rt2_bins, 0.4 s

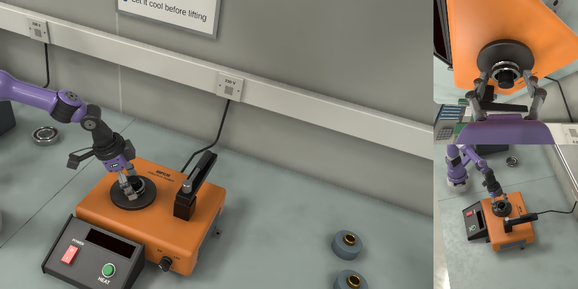R 373 -92 133, 36 -9 -93, 24 97 0, 65. Camera 228 -718 777, 39 68 -62, 91 -40 12

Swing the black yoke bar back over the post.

0 128 128 162 128 128 128 54
